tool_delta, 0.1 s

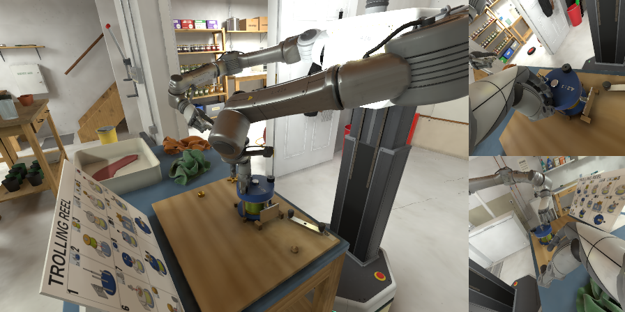R -97 287 901, 82 57 -5, -6 0 -100, 21, tips 15 24 122, 17 77 124, 7 47 80, -11 43 71. L 11 367 561, 0 100 0, -12 0 -99, 18, tips 16 -34 134, 25 -68 135, 6 -68 135, -10 -44 69. Base. Camera 498, -2 43 90, 100 4 0

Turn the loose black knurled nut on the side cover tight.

R500500500t500500500i500500500m500500500r500501500 L500500500500500535485t501488496i499505499m501505498r500500497 B500500500
